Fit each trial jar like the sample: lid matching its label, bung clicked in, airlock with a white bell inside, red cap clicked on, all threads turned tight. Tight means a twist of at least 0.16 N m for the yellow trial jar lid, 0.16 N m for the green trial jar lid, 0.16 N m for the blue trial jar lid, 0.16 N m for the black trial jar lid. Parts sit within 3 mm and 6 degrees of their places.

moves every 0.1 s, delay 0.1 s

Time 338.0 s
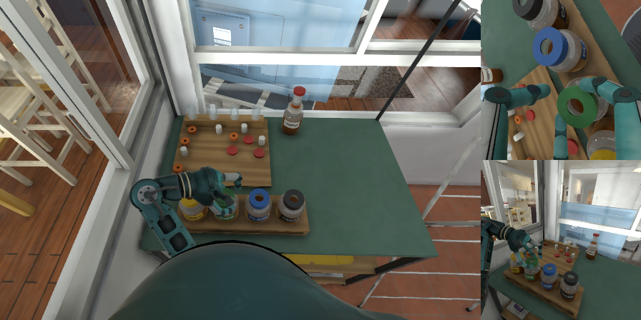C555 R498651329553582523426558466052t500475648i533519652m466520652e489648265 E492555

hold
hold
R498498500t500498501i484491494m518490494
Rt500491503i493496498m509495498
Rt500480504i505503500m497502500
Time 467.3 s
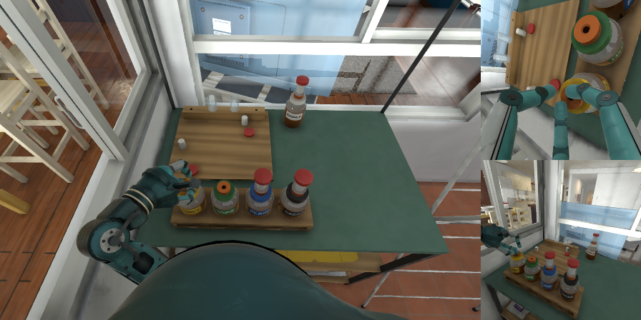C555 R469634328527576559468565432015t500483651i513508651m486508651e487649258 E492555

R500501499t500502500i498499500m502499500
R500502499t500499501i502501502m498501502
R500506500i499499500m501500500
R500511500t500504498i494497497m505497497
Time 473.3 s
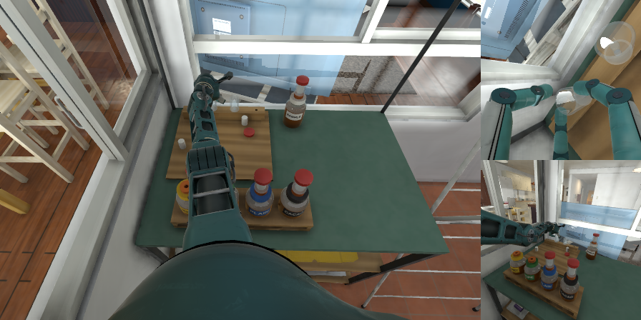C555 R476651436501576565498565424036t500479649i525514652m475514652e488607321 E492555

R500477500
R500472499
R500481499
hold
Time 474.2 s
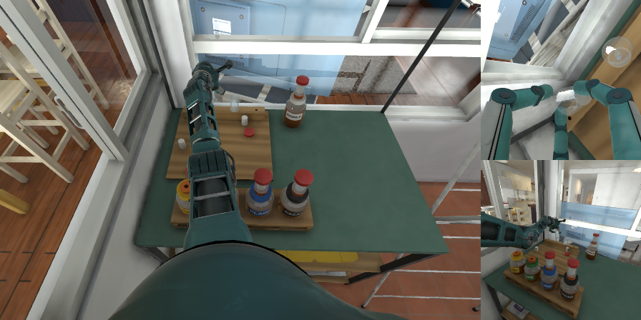C555 R476641436501576565498565424036t500479649i525514652m475514652e488609320 E492555

R500492500e500492500
R499489500e500487500
R499490500e500489500
R500497499
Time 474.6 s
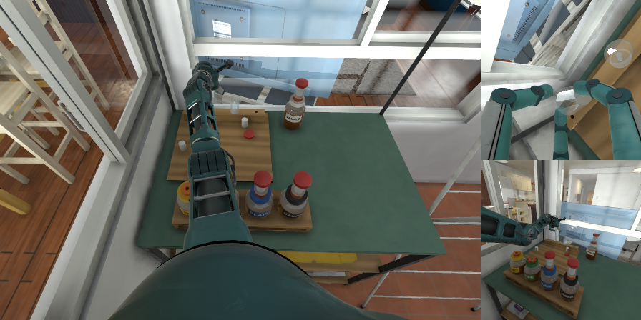C555 R476641436501576565498565424036t500479649i525514652m475514652e488609320 E492555

hold
hold
hold
hold
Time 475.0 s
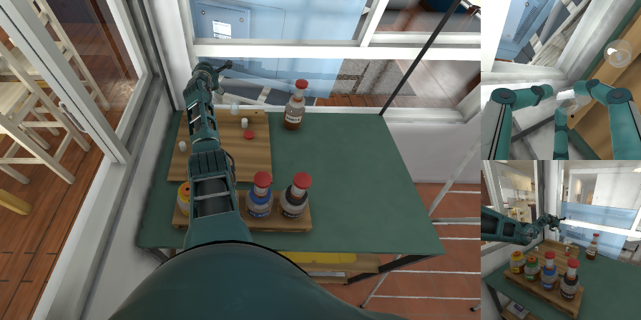C555 R476641436501576565498565424036t500479649i525514652m475514652e488609320 E492555

hold
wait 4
R500498498
R500490488500501500500
R499482476500502500500
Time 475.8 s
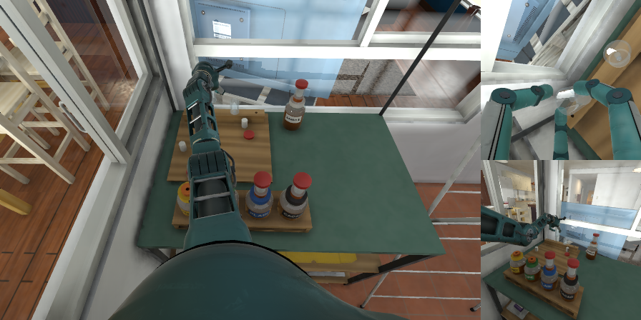C555 R476639434502576565497566424036t500479649i525514652m475514652e488612318 E492555

R498479463500503500500
R498479455500505500500
R497482451500507500500
R497483450499508499500
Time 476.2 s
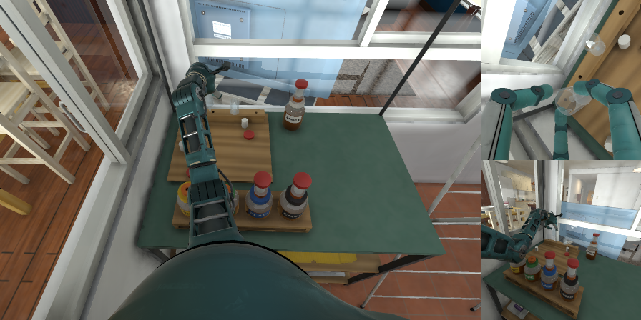C555 R475631415506575566492566425036t500479649i525514652m475514652e486626306 E492555

R496484450499507499500
R496485451499507500500
R497486450499508500500
R496486450499508500500
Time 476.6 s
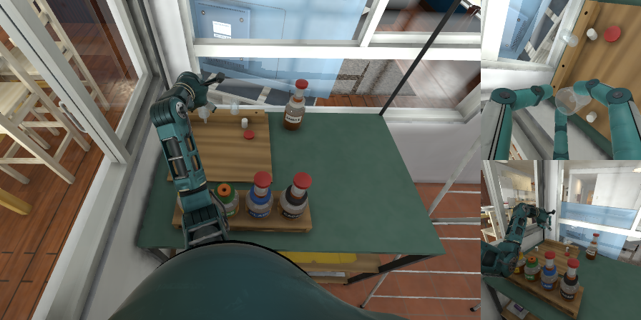C555 R474624393513575564484566426036t500479649i525514652m475514652e483634296 E492555

R495486450499507500500
R495487450499507499500
R495488449499508499500
R495488449500508500500
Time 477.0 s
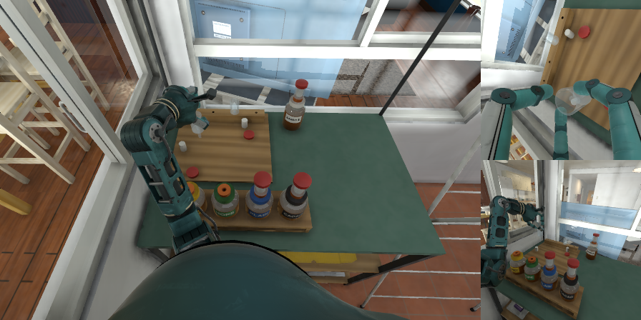C555 R472618371520575563477566428036t500479649i525514652m475514652e478637287 E492555

R494488449500507500500
R494489450499507500500
R494490450499508500500
R493491449499508499500
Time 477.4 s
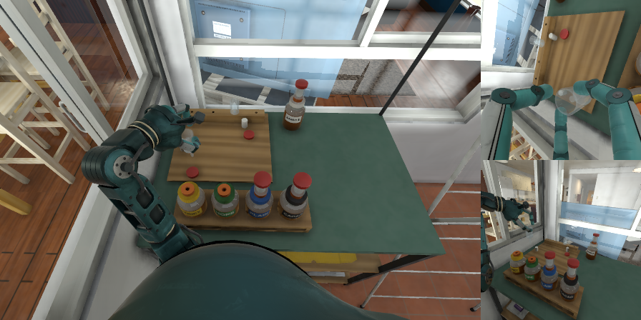C555 R469613349526575561470566431036t500479649i525514652m475514652e472639279 E492555

R492492448499508499500
R492494451499507500500
R493498461499505500500
R496502474
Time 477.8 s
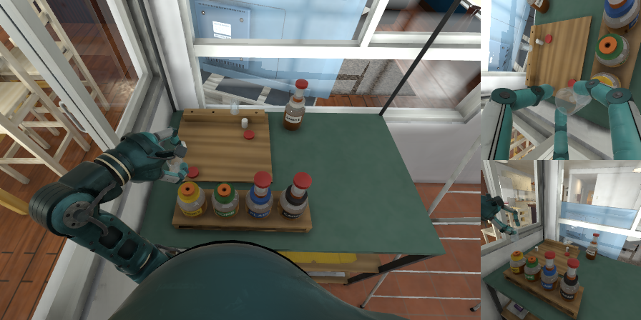C555 R466611328531575558464566434036t500479649i525514652m475514652e466639270 E492555

R498502488
hold
R500500500
hold
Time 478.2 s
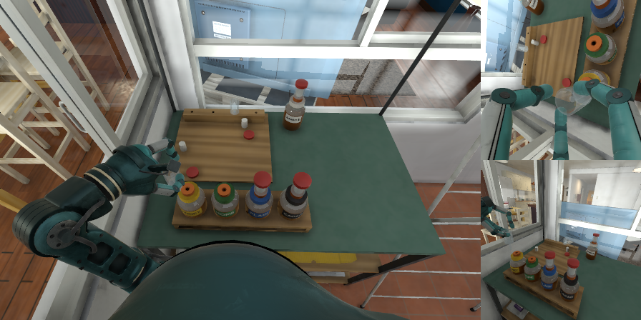C555 R466611325532576557463565434036t500479649i525514652m475514652e465640267 E492555

hold
hold
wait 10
R505502507
R509505512
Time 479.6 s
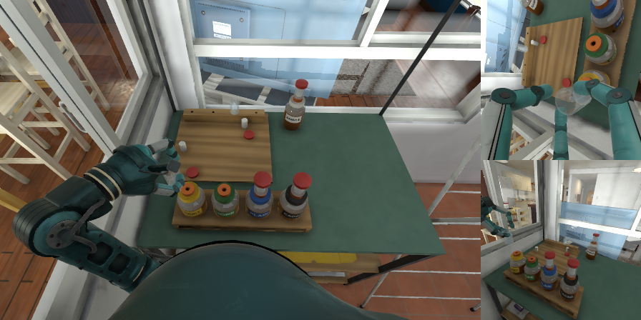C555 R466612325532576557463566434036t500479649i525514652m475514652e466640268 E492555

R508508511
R506510507
R503509503
R500508500
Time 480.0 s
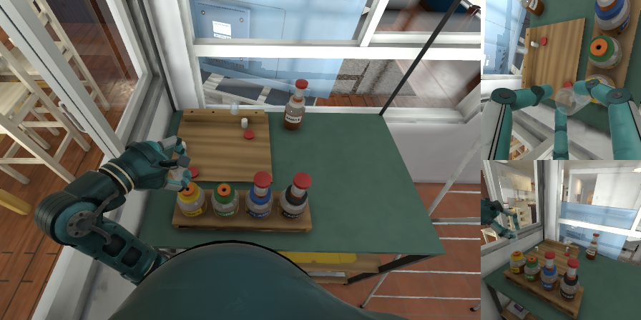C555 R469615329532576557463565434036t500479649i525514652m475514652e471642268 E492555

R499508500
R500510500
R501513500
R500517500
